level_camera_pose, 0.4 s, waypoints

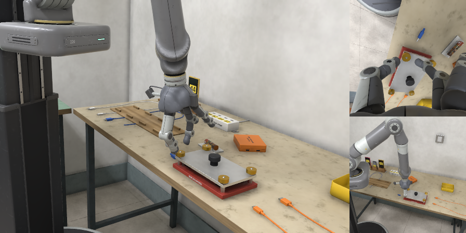R 37 372 961, 14 99 10, 58 -16 80, 38, tips 0 -32 176, 30 125 157, 0 29 178, -30 125 157. Base. Camera 458, 2 30 96, 100 -5 0
R509593490514599510558484580038t500500500i500500500m500500500r500500500 B500500500

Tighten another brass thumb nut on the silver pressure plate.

R509599490513599510555484582038i500499501
